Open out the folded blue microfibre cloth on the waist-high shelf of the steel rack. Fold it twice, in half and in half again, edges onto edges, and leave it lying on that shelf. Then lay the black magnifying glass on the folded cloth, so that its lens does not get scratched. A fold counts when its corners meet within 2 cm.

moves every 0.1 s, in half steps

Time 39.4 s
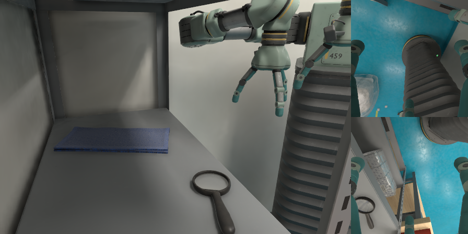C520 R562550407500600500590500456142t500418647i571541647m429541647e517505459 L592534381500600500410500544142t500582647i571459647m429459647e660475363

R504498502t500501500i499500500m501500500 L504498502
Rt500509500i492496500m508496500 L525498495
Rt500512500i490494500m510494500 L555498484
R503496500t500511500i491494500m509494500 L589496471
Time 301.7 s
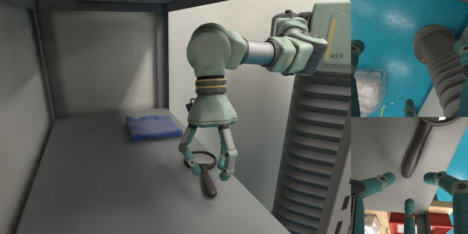C520 R520569355506598480599493492052t500466646i529517646m471517646e578516402 L641533365500600500410500544142t500582647i571459647m429459647e711475354

R500498537532472512500
R499498535530474511500
R500496531526476509500
R500496521
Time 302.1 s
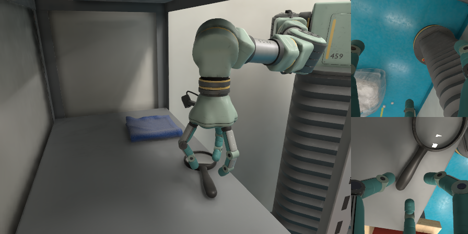C520 R519569361501600498600500508052t500466646i529517646m471517646e577516402 L641533365500600500410500544142t500582647i571459647m429459647e711475354

R502496511507492502500
hold
hold
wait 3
R500498506
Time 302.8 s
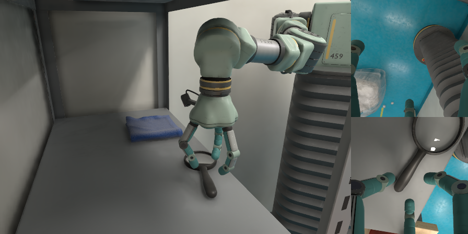C520 R519569361500600500600500510052t500466646i529517646m471517646e577515402 L641533365500600500410500544142t500582647i571459647m429459647e711475354

hold
hold
R500498506
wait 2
R502522506500502500500
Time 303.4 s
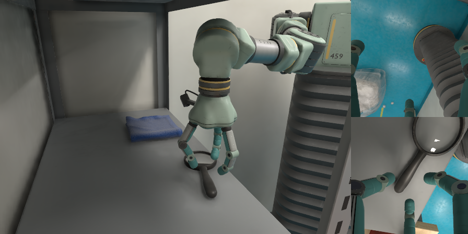C520 R519570361500600500600500510052t500466646i529517646m471517646e577516402 L641533365500600500410500544142t500582647i571459647m429459647e711475354

R502546506
R502562506
R501554504
R501532504
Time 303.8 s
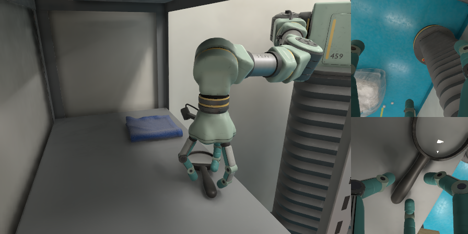C520 R519579362500600500600500509052t500466646i529517646m471517646e576521403 L641533365500600500410500544142t500582647i571459647m429459647e711475354

hold
hold
hold
Rt500504500i496498500m504497500
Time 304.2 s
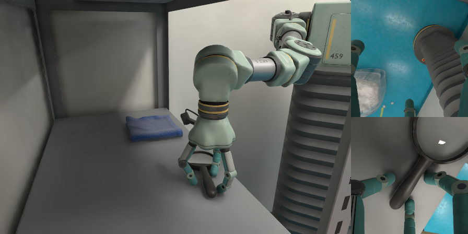C520 R519581362500600500600500509052t500466646i529517646m471517646e576522404 L641533365500600500410500544142t500582647i571459647m429459647e711475354

hold
Rt500504500i496498500
Rt500504500i496498500m504498500
Rt500504500i496498500m504498500
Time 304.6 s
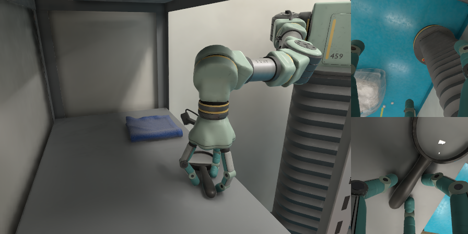C520 R519581362500600500600500509042t500471646i525515646m475514646e576522404 L641533365500600500410500544142t500582647i571459647m429459647e711475354

Rt500504500i496498500m504498500
Rt500504500i496497500m504498500
Rt500504500i496497500m504498500
Rt500504500i496497500m504497500
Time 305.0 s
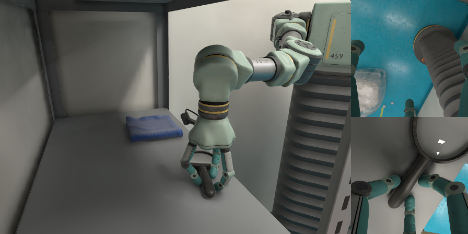C520 R519581362500600500600500509032t500475646i520512646m479513647e576522404 L641533365500600500410500544142t500582647i571459647m429459647e711475354

Rt500499500i496498500m499500500
Rt500501500i499500500m501499500
Rt500509496i491494495m511493495
Rt500518492i482489489m521487488
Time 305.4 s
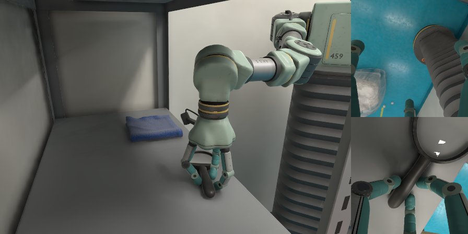C520 R519581362500600500600500509025t500477646i515510645m484511646e576522404 L641533365500600500410500544142t500582647i571459647m429459647e711475354

Rt500523489i477485485m525484484
Ri483486488m517485488
Rt500524488i490486492m508486493
Rt500523489i492486493m505486495
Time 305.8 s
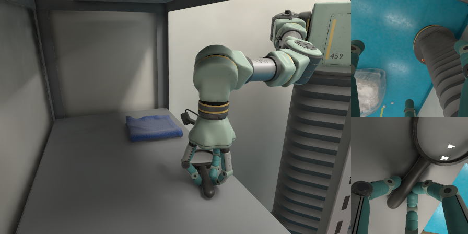C520 R519581362500600500600500509014t500477646i507509642m494509641e576522404 L641533365500600500410500544142t500582647i571459647m429459647e711475354

Rt500522489i492485493
Ri493484492m505485494
hold
Rt500523489i494483492m504484494
hold
